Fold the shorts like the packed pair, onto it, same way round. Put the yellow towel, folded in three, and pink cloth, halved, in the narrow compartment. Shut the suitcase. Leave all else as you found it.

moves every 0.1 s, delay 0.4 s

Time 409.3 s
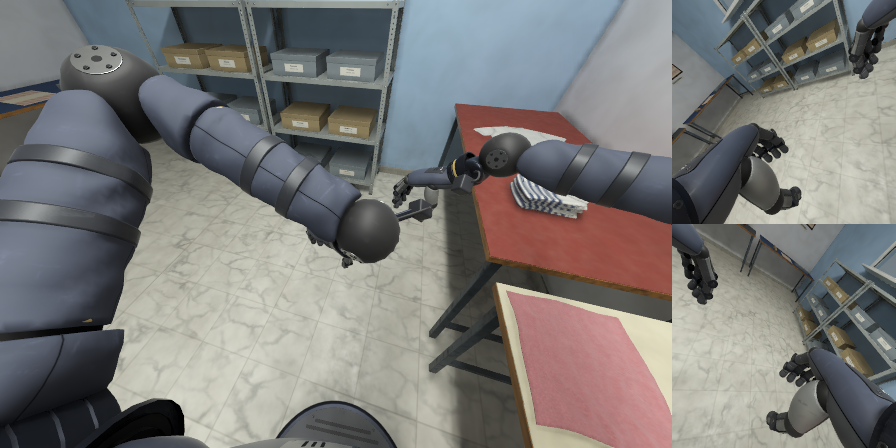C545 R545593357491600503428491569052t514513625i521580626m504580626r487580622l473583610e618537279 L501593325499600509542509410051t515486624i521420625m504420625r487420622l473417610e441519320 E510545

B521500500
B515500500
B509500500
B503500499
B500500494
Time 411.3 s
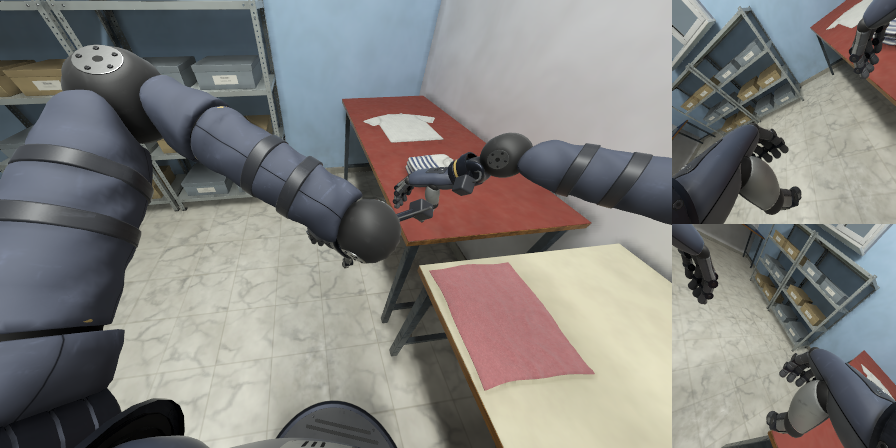C545 R546593357491600503428491569052t514513625i521580626m504580626r487580622l473583610e617537282 L501592325499600509542509410051t515486624i521420625m504420625r487420622l473417610e438519318 E510545

B500500429
B500500434
B500500440
B500500447
R498500500 B500500454
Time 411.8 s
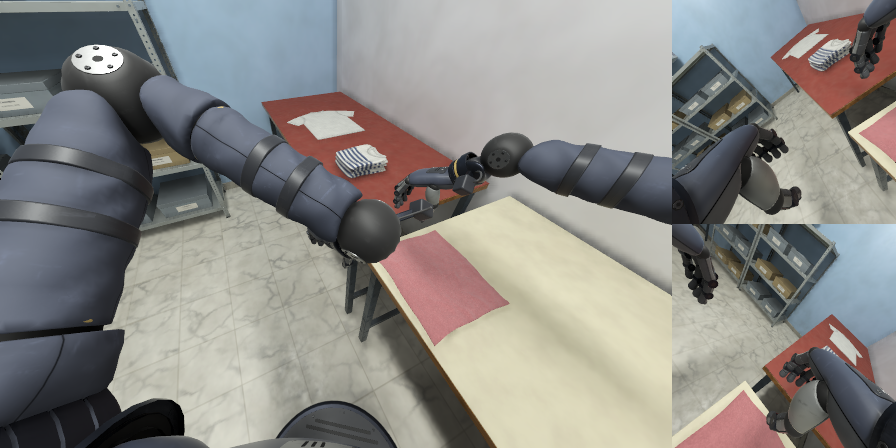C545 R546593357491599503428491569052t514513625i521580626m504580626r487580622l473583610e617537282 L501592325499600509542509410051t515486624i521420625m504420625r487420622l473417610e438519319 E510545

B500500463
B500500472
L498500500 B500500482
B500500491
R498499500
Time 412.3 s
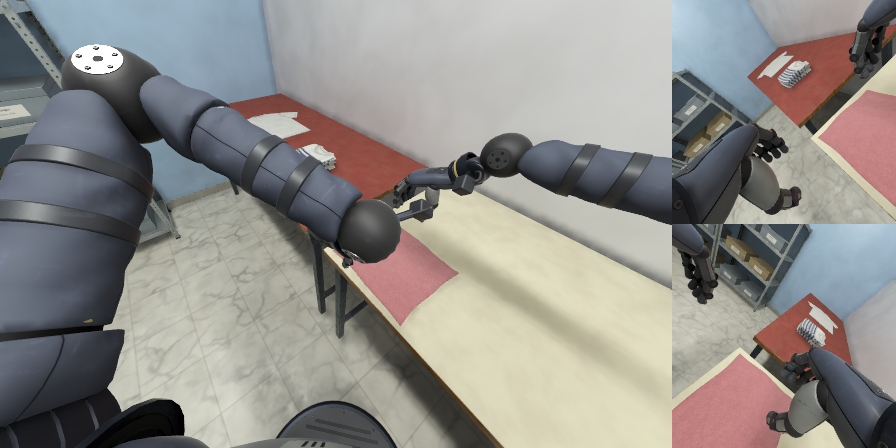C545 R546593357491599503428491569052t514513625i521580626m504580626r487580622l473583610e618537281 L501592325499600509542509410051t515486624i521420625m504420625r487420622l473417610e439519319 E510545

hold
hold
hold
R502505503 L503505503500499500500
R503510506500499499500 L505510506
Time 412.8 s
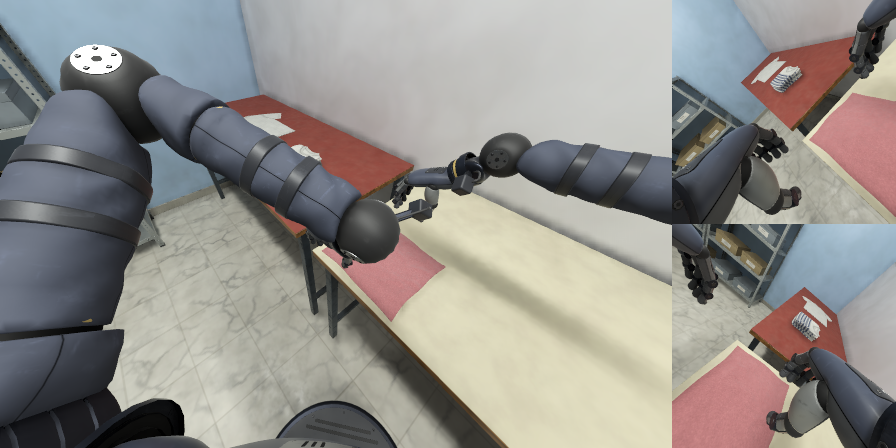C545 R546592357491599503428491569052t514513625i521580626m504580626r487580622l473583610e618537279 L501592325499600509542509410051t515486624i521420625m504420625r487420622l473417610e440519320 E510545

R504514508500498499500 L507513508499498500500
R505515510 L508515510
R505516510500499499500 L509517511499498500500
R505518511500498499500 L510517511
R506519512 L511519512500498499500
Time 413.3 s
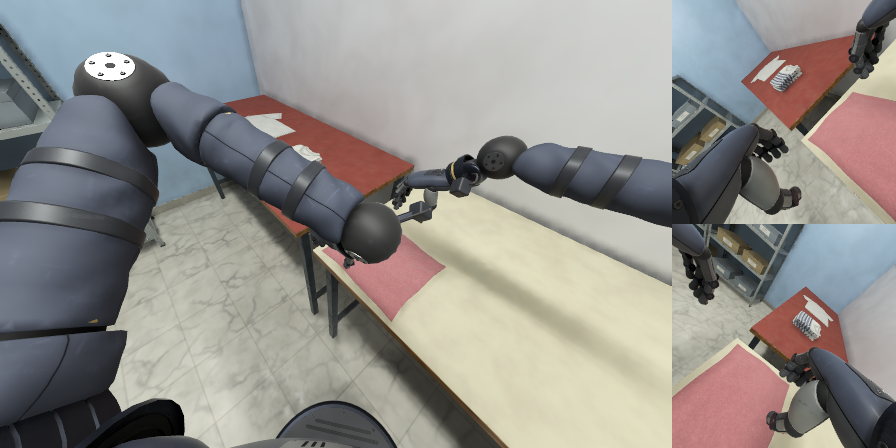C545 R546595359492600503427491568052t514513625i521580626m504580626r487580622l473583610e618538280 L502595327499600509543508410051t515486624i521420625m504420625r487420622l473417610e442521321 E510545

R507520512499499499500 L511520513499498499500
R506520512499499499500e493510508 L511520513499498500500
R506521512500498499500e493511508 L510521512e514511502
R506521511 L510520511500499500500
R506521510500499499500 L510520511499498499500
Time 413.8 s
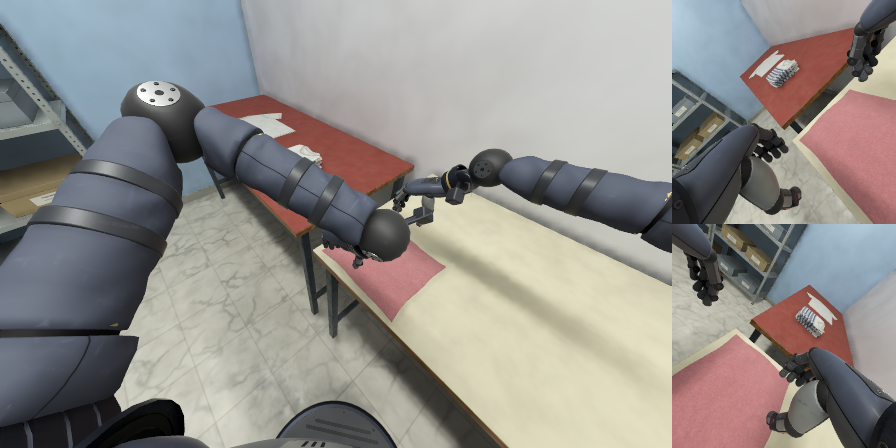C545 R549605365493600503425493566052t514513625i521580626m504580626r487580622l473583610e616545284 L508605333499600507547507412051t515486624i521420625m504420625r487420622l473417610e447528324 E510545

R506520510500499499500 L509520510
R504519509500498499500 L508519509500498500500
R503517508 L507517507500498500500
R503516506500499499500 L506516506
R503515504 L504515504500499499500
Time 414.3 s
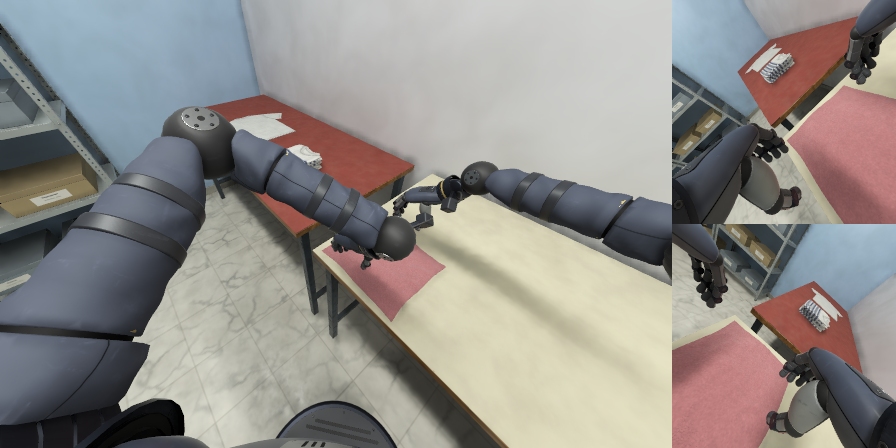C545 R553616371494600502424495564052t514513625i521580626m504580626r487580622l473583610e612552288 L513616340499600505550505413051t515486624i521420625m504420625r487420622l473417610e454535325 E510545

R502514504 L504515503
R502515503 L503515503
R502515503e495507504 L503514503
R501515503e495506503 L503514502e500518502
R501513503 L503513502e501520501
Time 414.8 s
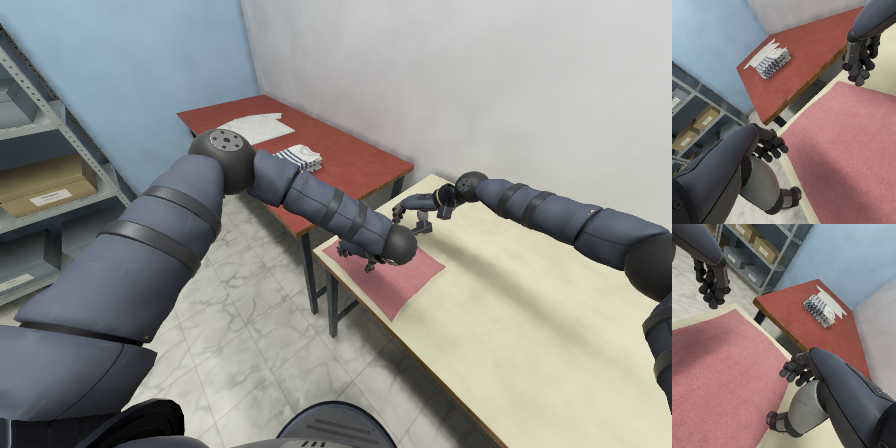C545 R555626375496600501422496563052t514513625i521580626m504580626r487580622l473583610e609559291 L517626343500600505552504415051t515486624i521420625m504420625r487420622l473417610e458543326 E510545

R501512502 L501513502
R501511501 L502511501
R501509501 L502509501
R501508501 L501507501
L500504501
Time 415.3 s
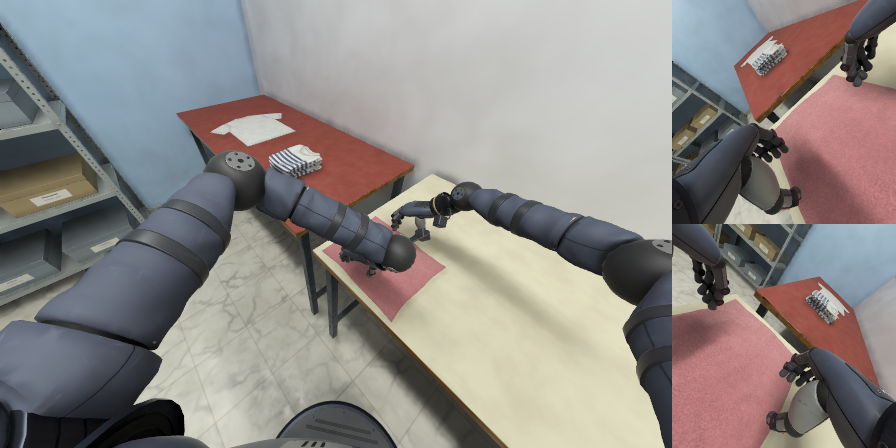C545 R555633376495600501422496563052t514513625i521580626m504580626r487580622l473583610e606564292 L518633344499600505552504415051t515486624i521420625m504420625r487420622l473417610e460551326 E510545

L500501500
hold
hold
hold
L500500500
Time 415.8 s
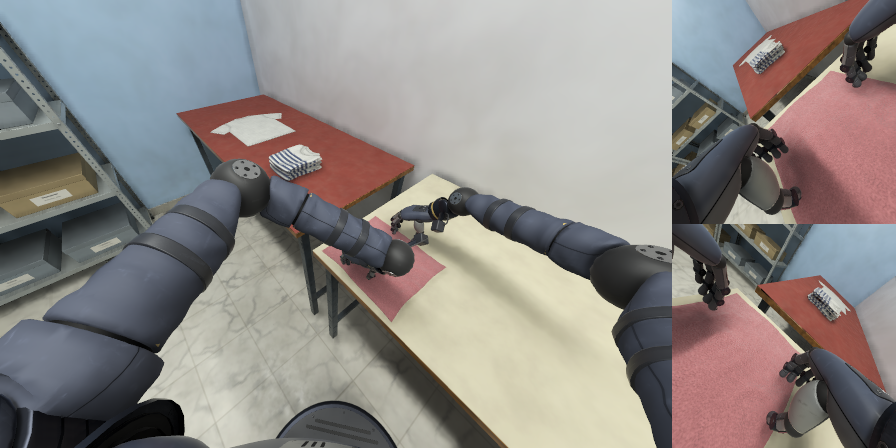C545 R556638377496600501422496562052t514513625i521580626m504580626r487580622l473583610e604567293 L519638345500600505552504415051t515486624i521420625m504420625r487420622l473417610e461554326 E510545

hold
R501500500 L501500500
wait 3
R500503500 L499504500
R500506500 L499507500
R499509500 L500509500
R499510500 L500509500e499510500
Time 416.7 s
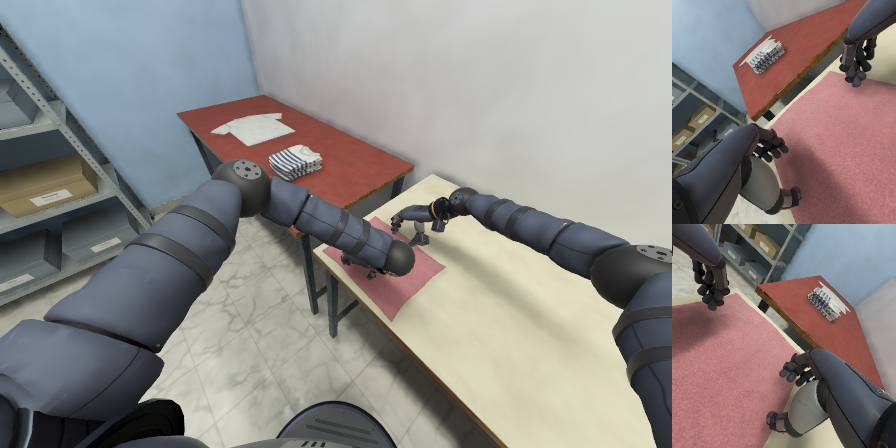C545 R556638377496600501422496563052t514513625i521580626m504580626r487580622l473583610e604567293 L519638345500600505552504415051t515486624i521420625m504420625r487420622l473417610e461554326 E510545

R499510500e497505501 L500510500e498514500
R500509500 L499509500e499515499
R500507500 L499508500
R500507499 L499507499
R500504500 L500504499
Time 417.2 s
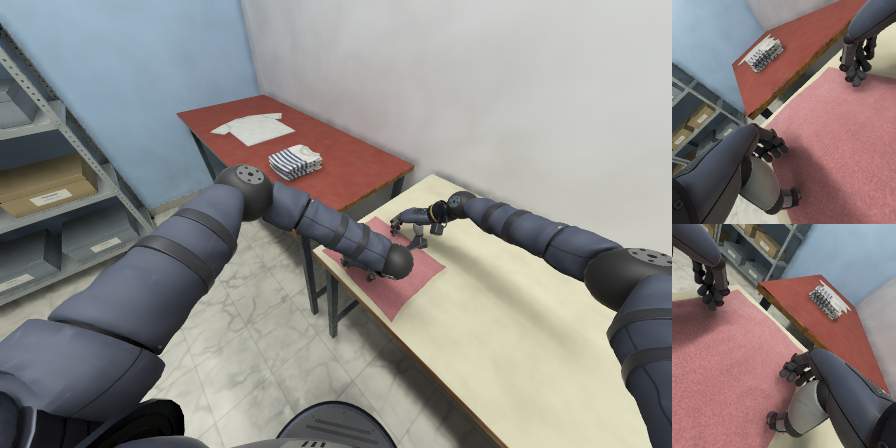C545 R556641377495600501422496563052t514513625i521580626m504580626r487580622l473583610e604569293 L519641345500600505552504415051t515486624i521420625m504420625r487420622l473417610e461557326 E510545

Rt501502500i500499500m500499500r500497500l500498500 Lt500499500r500503500l500503500
R501504500500500501500t501506499i500497499m500498499r500493500l500493500 L500504500500500501500t500495500i499503500m500502500r500506500l500506500
Rt501504500i500497500m500497500r500497500l500499500 Lt500498500i500503500m500503500r500503500l500501500
R500504500501500501500t501505500m500498500r500496500l500495500 L500504500501500502500t501494500m500502500r500503500l500503500
R500504501501500502500t501510499i500495499m500497499r500497500 L499504501502500502500t500497500i500503500m500503500r500501500l500501500
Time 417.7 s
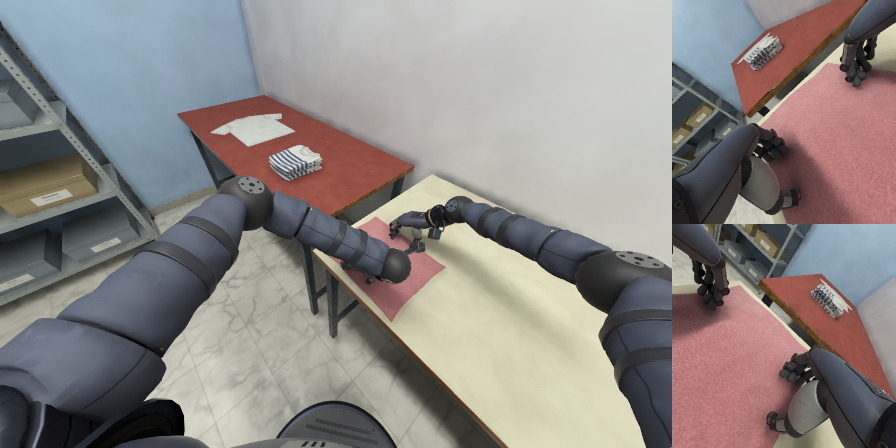C545 R556645377496600502422496563052t514513625i521580626m504580626r487580622l473583610e602571294 L519645345500600505552504415051t515486624i521420625m504420625r487420622l473417610e461562326 E510545

R500504500501500502500t501502500i500499500m500499500 Lt501496500i500501500m500501500r500504500l500505500
Rt501507500i500496500m500497500r500497500l500497500 L499505501502500501500t501490500i500504500m500502500
R500504500501500501500t500501501i500499501r500501500l500500499 L499505501502500502500t500496500m500503500r500501500l500501500
R500504500501500502500t500503500i500498500m500499500r500498500l500498500 L498505501502500502500t501498500i500501500m500501500r500503500l500503500
R500505500t501511498i500495499m500497499r500497500l500497500 Lt501492499i500504499m500504499r500504500l500504500
